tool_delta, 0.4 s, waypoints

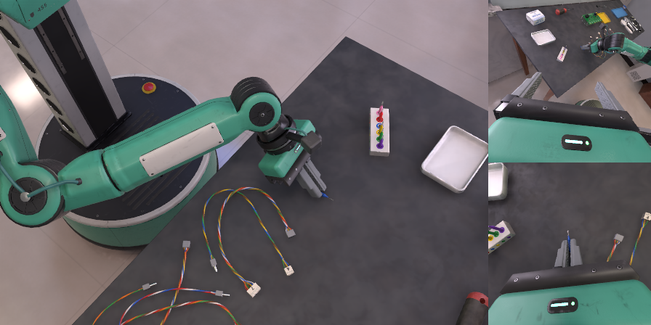R 77 838 425, 48 82 -32, -55 0 -84, 5. L 208 583 821, -10 62 -78, -97 -23 -6, 110. Camera 853, -5 87 50, 100 6 0

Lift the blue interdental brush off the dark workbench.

R500499490495498509495 L501500500
